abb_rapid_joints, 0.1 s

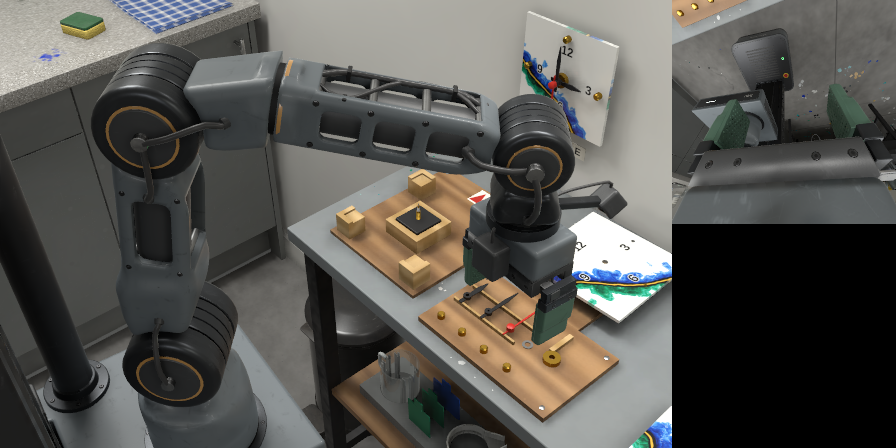R joints 38 0 102 0 78 -38, 354 -229 1158, 0 0 -100, 0 -100 0, 94. Torso joints 503. Camera -84 -652 1747, 38 68 -63, 85 -53 -6
MoveAbsJ [38.0,-0.2,102.1,0.0,78.1,-38.0], vmax, fine, tool0;
g_MoveTo 94.0;
Set_torso [503.4];

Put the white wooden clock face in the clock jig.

! wait
